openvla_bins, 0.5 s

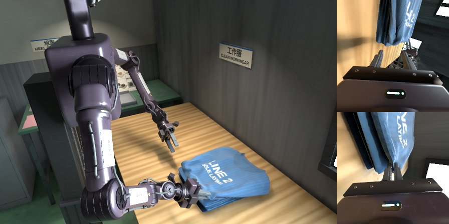R 160 347 983, 83 26 49, 41 -88 -23, 6. L 31 186 1239, 40 76 -51, 28 -63 -72, 53. Base. Camera 842, -6 -90 -44

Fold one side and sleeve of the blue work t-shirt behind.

128 126 127 127 129 126 0 115 123 126 166 101 153 134 128 128 128
